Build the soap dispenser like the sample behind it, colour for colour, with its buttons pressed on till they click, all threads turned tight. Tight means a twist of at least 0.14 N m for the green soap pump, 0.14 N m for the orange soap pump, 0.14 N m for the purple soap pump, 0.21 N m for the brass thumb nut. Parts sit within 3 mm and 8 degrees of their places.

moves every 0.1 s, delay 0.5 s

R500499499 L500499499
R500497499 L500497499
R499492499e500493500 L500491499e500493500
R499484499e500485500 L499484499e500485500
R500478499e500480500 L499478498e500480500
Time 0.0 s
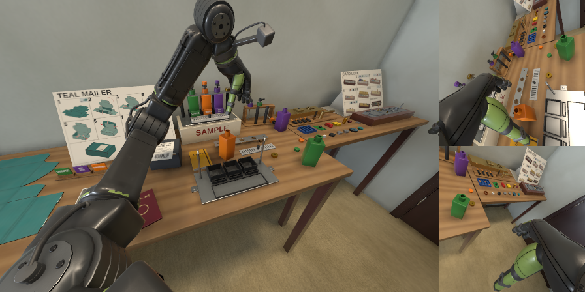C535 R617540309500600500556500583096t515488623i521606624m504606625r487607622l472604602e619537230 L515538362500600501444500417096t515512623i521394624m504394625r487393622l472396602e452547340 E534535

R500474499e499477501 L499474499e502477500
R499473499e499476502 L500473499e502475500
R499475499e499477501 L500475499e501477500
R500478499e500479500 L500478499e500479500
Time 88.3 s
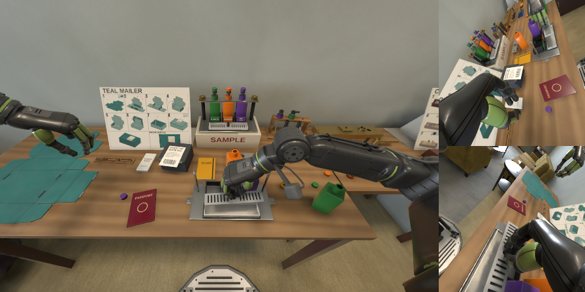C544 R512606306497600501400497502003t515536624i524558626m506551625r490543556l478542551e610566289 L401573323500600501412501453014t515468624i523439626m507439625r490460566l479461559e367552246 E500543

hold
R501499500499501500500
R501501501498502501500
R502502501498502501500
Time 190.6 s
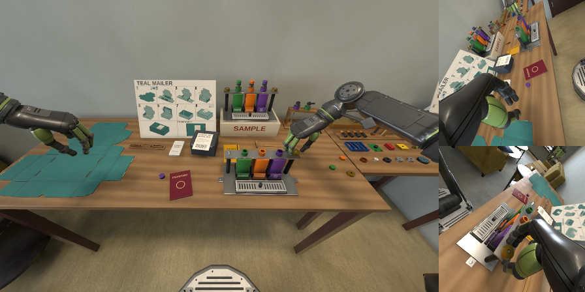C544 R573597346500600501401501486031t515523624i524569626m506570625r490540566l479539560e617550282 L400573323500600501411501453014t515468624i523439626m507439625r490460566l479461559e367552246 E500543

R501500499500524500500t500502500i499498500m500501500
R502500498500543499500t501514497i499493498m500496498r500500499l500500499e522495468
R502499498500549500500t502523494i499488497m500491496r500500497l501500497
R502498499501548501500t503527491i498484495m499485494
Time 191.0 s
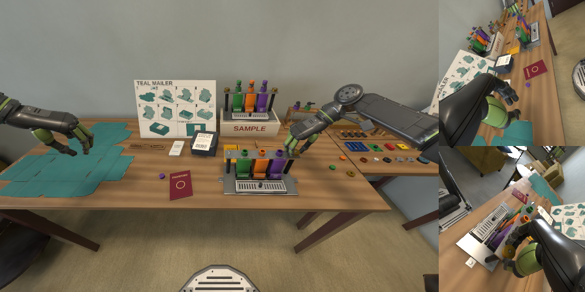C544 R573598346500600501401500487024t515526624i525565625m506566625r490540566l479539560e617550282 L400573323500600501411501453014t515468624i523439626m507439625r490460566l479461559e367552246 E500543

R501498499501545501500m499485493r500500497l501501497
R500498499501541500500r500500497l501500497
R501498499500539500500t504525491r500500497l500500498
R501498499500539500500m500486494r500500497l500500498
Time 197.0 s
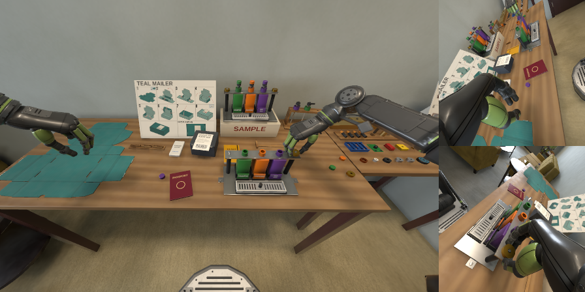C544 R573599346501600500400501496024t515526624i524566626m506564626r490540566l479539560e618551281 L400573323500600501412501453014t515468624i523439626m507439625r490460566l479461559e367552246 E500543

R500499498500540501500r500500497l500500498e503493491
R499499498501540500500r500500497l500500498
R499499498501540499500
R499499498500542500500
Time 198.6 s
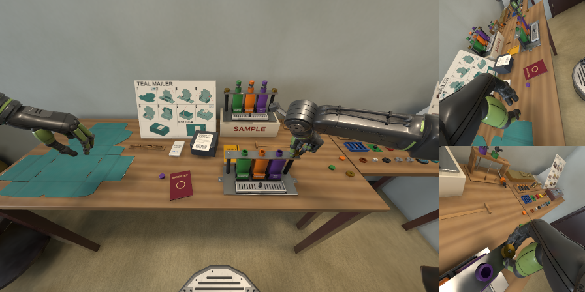C543 R573599346499600500592501539020t513528624i524564625m506563625r490542556l478541551e611542288 L400573323500600501412501453014t515468624i523439626m507439625r490460566l479461559e367552247 E500543

L502498499
R501498502500500500500
hold
Rt504514496i499491497m500493497
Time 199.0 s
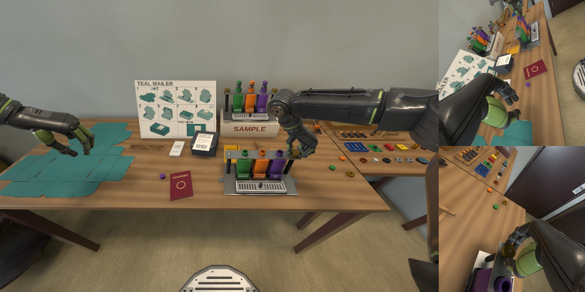C544 R573599346500600500597500475020t513529623i524565625m506563625r490543556l478542551e597532297 L401573323500600501412501453014t515468624i523439626m507439625r490460566l479461559e367552246 E500543

R501497502t500501500i500499500m500499500
R501495502501490500500t500498500i500502500m500502500
R501492501501469500500t500497500i500504500m500504500
R501492499500453500500t501494500i500507500m500506500r500499502l500499501e525489478
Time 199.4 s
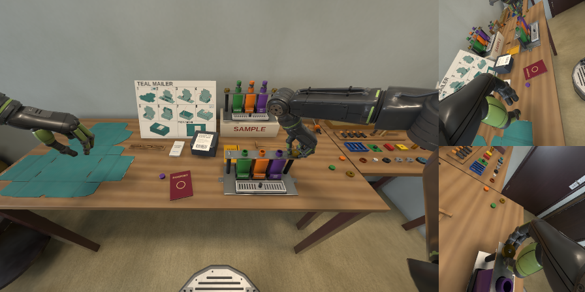C543 R573599346500600500596500473020t513529623i524565626m505563625r490543556l478542551e595532298 L400573323500600501411501453014t515468624i523439626m507439625r490460566l479461559e367552246 E500543

R501495498500447500500t502495500i500505500m501506499r500498504l500499503e530492473
R501498498500447500500l500499503e533499470
R501499498500447500500m501501500r500499506l501499505
R501500499500447500500t500500501
R501500499500447501500t500500501l500500503e534515461
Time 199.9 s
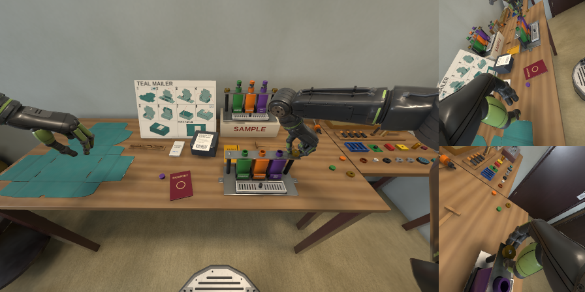C544 R573598346500600500600500494026t513526624i524567626m505567626r490543556l478542551e598531295 L400573323500600501412501453014t515468624i523439626m507439625r490460566l479461559e367552246 E500543

R501499499500449501500r500500502l500500502
R502498499500453500500r500500502l500500502
R502499499500457500500r500500502
R501500500500460501500e509509485
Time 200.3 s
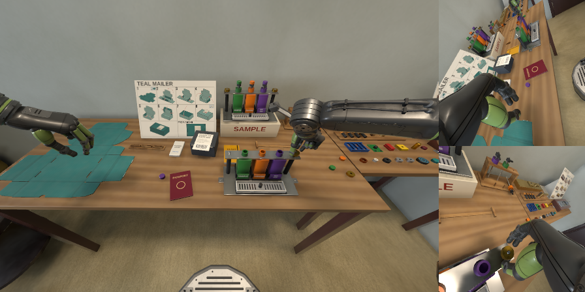C544 R573596346500600500574500568036t515521624i524572626m506573625r490541560l478540555e612530282 L400573323500600501412501453014t515468624i523439626m507439625r490460566l479461559e367552246 E500543

R501500500500462501500l501499501
R501499500501463500500
R501499500501462500500e501515504
R501499500500462500500e498521512
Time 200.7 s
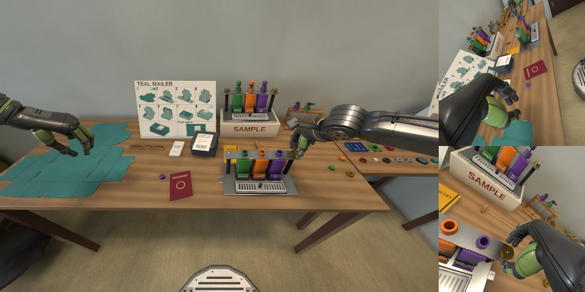C544 R572597346500600500514500599035t515521625i524572626m507572625r490541564l478540558e624537267 L400573323500600501412501453014t515468624i523439626m507439625r490460566l479461559e367552246 E500543

R501500499499460500500e494522519
R501502499500455500500
R500502500500456501500
R499500500501472501500
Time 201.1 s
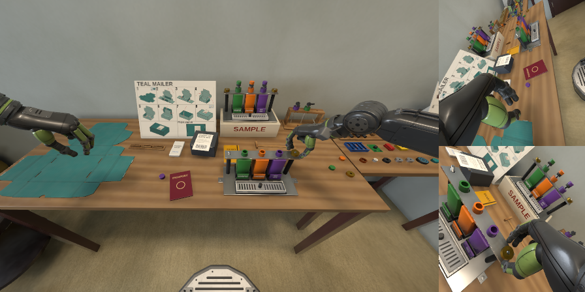C544 R573597346500600500450500587035t515521625i524572626m507572625r490541566l479539560e627541263 L400573323500600501412501453014t515468624i523439626m507439625r490460566l479461559e367552246 E500543

hold
hold
hold
hold
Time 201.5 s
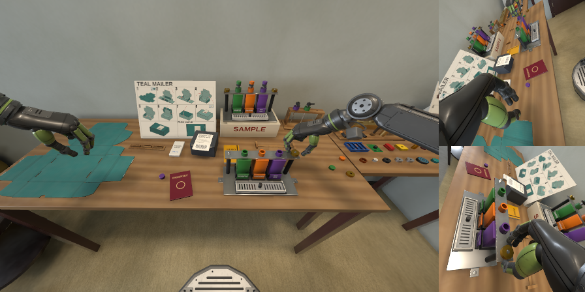C544 R573597346501600500409501542035t515521625i524572626m507572625r490541566l479539560e625549270 L400573323500600501412501453014t515468624i523439626m507439625r490460566l479461559e367552246 E500543

Rt500502500i500498500m500499500
R501503500499500499500t500506500i500494500m500495500
R501505499
R501503499t500505500i500494500m500495500
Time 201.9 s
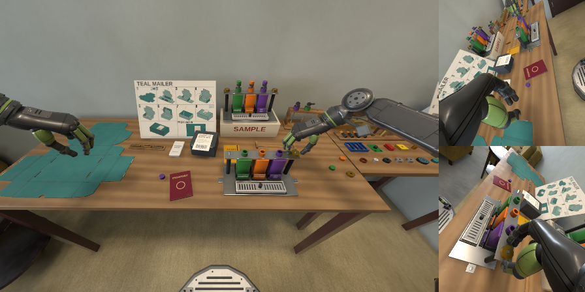C544 R573598346500600500402500518035t515521625i524572626m507572625r490541566l479539560e622550275 L400573323500600501412501453014t515468624i523439626m507439625r490460566l479461559e367552246 E500543

Ri500494500m500495500
Rt501500500i500499500m500495500
R501500499500503500500m500495500
R501500499500520500500t501512497i499492498m499496498r500500499l500501499
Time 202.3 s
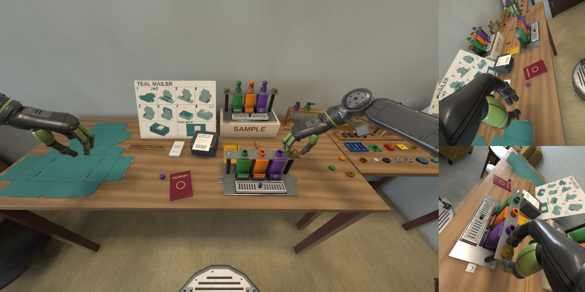C544 R573598347500600500402500519031t515524625i524570626m507570625r490541566l479539560e622550276 L400573323500600501412501453014t515468624i523439626m507439625r490460566l479461559e367552246 E500543

R501500498500538499500t502523493i498487496m499492496r500500497l500500497
R501500497501544500500t503531488i497484495m499489494
R501500498501542500500t505530489m500488494r500500497l501500497
R500500499500540500500i497484495r500500497e506493486
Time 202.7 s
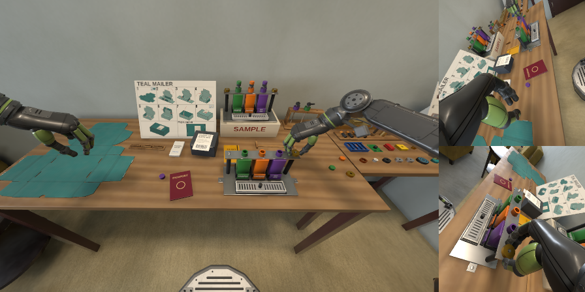C544 R573599347501600499402501518024t515526625i524566626m507564626r490541566l479539560e622550276 L400573323500600501412501453014t515468624i523439626m507439625r490460566l479461559e367552246 E500543

R500500499500540500500t507528490l501501498
R500500498500540500500r500500497l500500498
R499500498500540499500
R499500499500542499500r500501497l500500498
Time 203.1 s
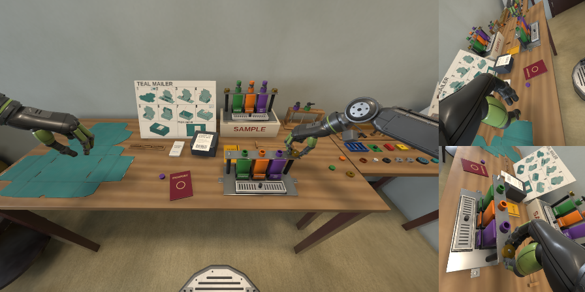C544 R573599346501600500420501560020t512529624i524564626m506563625r490541563l479539557e626550267 L400573323500600501412501453014t515468624i523439626m507439625r490460566l479461559e367552246 E500543

R499500499500545500500
R499500499500547499500
R499500499499548499500t508529489r499501498l500501499
R499500500499549500500e473491538
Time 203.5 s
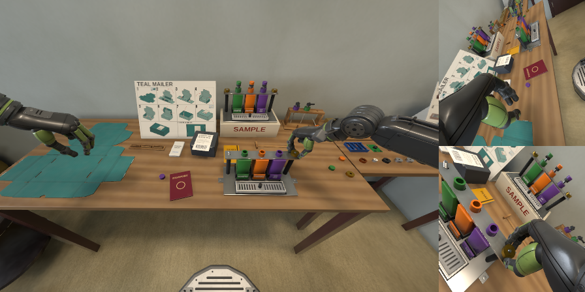C544 R573599346500600500468500595020t512529624i524564626m507563625r490541560l479540555e628548263 L400574323500600501412501453014t515468624i523439626m507439625r490460566l479461559e367552246 E500543

R499500500500550500500
R498499500499548499500t513529489r500501499l500501499e467494536
R498499500499532499500
R499499501499513499500
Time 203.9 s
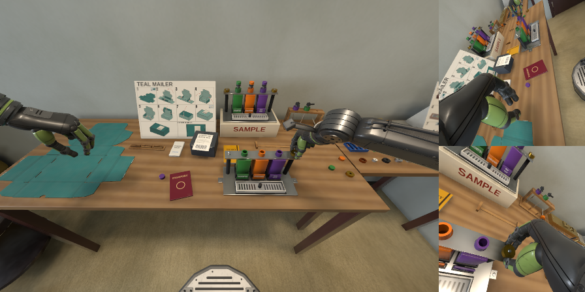C543 R573599346500600500533500594020t513529624i524564626m507563625r490541558l479540553e623546272 L400574323500600501412501453014t515468624i523439626m507439625r490460566l479461559e367552246 E500543

R499499501t515528490m499488495
hold
hold
R499499502500500501500t511524492i498487496m499491496
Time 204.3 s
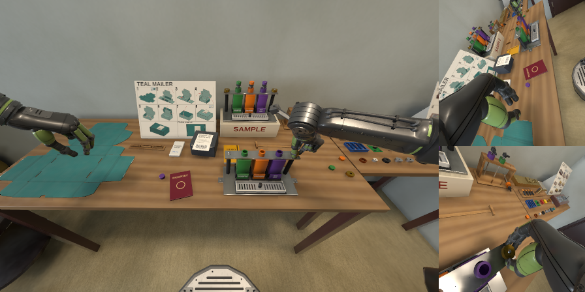C543 R573599346500600501588500548018t509530624i524563626m507563625r490542556l478541552e612543287 L400573323500600501412501453014t515468624i523439626m507439625r490460566l479461559e367552246 E500543

R499497502500497501500t503509498i499495499m500497499
R499495502500479501500t499499500i500501500m500501500
R499492502499459501500t499497500i500503500m501503500
R499492500500449500500t500496500i500504500m500505500e529501465
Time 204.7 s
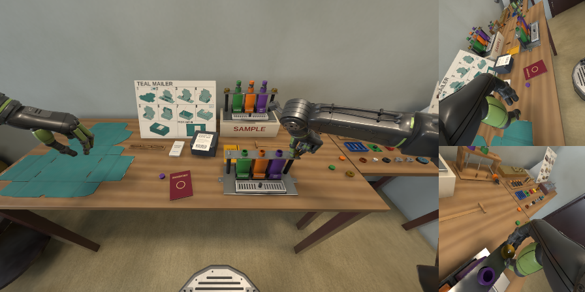C543 R573599346501600500593499538018t511529624i524563626m507562625r490543556l478541551e609542290 L400573323500600501411501453014t515468624i523439626m507439625r490460566l479461559e367552247 E500543

R500496498500448500500t502494499i500508499m500509499r500498503l501498502e528503462
R501499498500448500500t503495500i500506500r500498506l501498505
R501500499500449500500t503498500i500503499m500504500r500499505l501498505
R501500499500452501500m500500501r500500503l500500502
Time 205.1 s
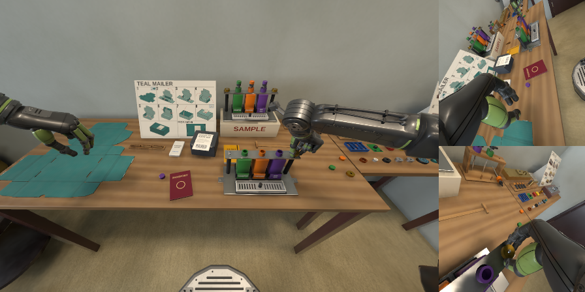C544 R573598346500600500587500549021t511528624i524565626m506563625r490543556l478541551e612542287 L400573323500600501412501453014t515468624i523439626m507439625r490460566l479461559e367552246 E500543

R501499499500456501500r500500502l500500502
R501499500500459501500t501501500r500500502
R501500500500460501500r500500502l501499502
R501500500500460500500r500500502l500500502e498501505
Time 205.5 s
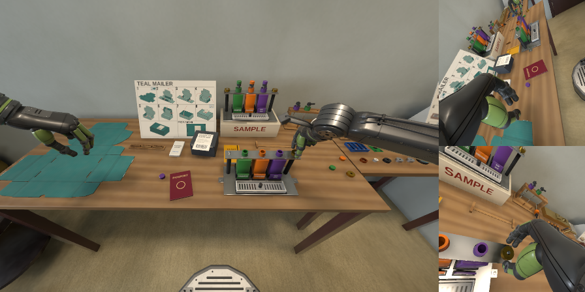C544 R573597346501600500528500596036t513521624i524572626m506572624r490541559l479540553e624544271 L400573323500600501412501453014t515468624i523439626m507439625r490460566l479461559e367552246 E500543

R501499500500459500500r500500502l500500502
R501499500500458500500r500500502e491507520
R500500499500455500500
R500502499500451501500
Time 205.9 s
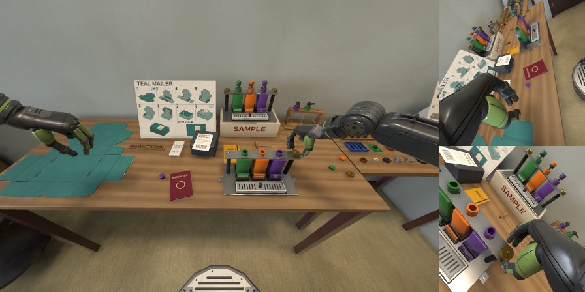C544 R573597346501600500468500595036t514521624i524572625m506572625r490541562l478539557e628548263 L400573323500600501412501453014t515468624i523439626m507439625r490460566l479461559e367552246 E500543

R500501500500460501500
R500500499500481500500
hold
hold
